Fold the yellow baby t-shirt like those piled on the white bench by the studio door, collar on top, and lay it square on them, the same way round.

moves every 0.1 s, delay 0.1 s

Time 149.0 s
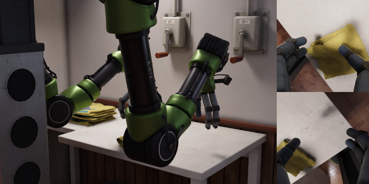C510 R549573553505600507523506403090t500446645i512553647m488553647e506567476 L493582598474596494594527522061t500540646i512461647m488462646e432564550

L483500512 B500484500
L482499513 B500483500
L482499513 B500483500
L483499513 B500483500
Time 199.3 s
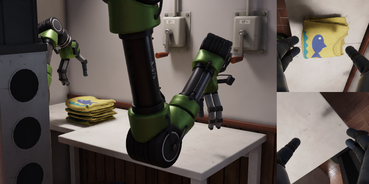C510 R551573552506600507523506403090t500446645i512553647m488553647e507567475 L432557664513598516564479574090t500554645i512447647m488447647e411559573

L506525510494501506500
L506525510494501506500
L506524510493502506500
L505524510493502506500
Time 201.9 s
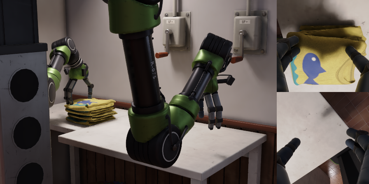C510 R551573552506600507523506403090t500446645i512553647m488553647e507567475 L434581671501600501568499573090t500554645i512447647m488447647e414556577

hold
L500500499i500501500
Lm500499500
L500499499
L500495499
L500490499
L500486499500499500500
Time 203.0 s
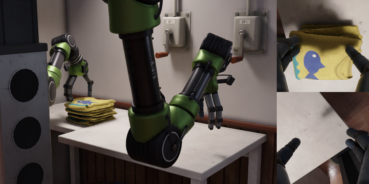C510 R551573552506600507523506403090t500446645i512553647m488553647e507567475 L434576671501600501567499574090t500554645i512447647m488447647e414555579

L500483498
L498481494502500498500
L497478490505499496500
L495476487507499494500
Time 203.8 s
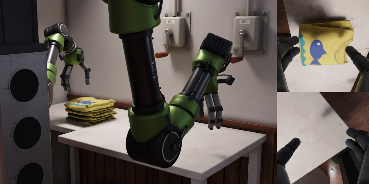C510 R550573552506600507523506403090t500446645i512553647m488553647e507567475 L433563667508599509566488574090t500554645i512447647m488447647e412557576

L495476485507498494500
L495474484507499494500
L494473482506499495500
L494472482506499495500
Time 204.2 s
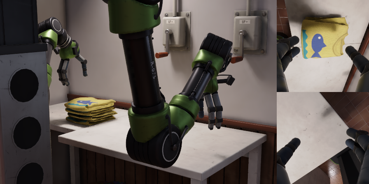C510 R551573552506600507523506403090t500446645i512553647m488553647e507567475 L431555663515597518563477574090t500554645i512447647m488447647e411559572

L494471481506499495500
L494471481506498495500
L494471481505498495500
L494472482505498495500
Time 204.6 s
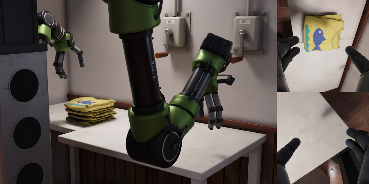C510 R551573552506600507523506403090t500446645i512553647m488553647e507567475 L429546657520595525560468573090t500554645i512447647m488447647e409560570

L494473483505499495500
L496481487
L498489492
hold
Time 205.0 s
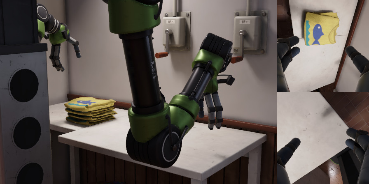C510 R551573552506600507523506403090t500446645i512553647m488553647e507567475 L428537652525592531557460572090t500554645i512447647m488447647e407561569

hold
hold
hold
hold
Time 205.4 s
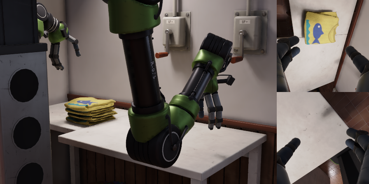C510 R551573552506600507523506403090t500446645i512553647m488553647e507567475 L428537651525592531557460572090t500554645i512447647m488447647e407561569

hold
hold
hold
hold
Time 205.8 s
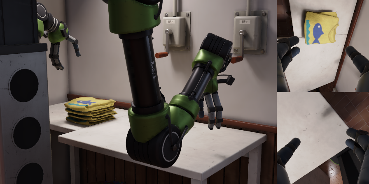C510 R551573552506600507523506403090t500446645i512553647m488553647e507567475 L428537651525592531557460572090t500554645i512447647m488447647e407561569

done
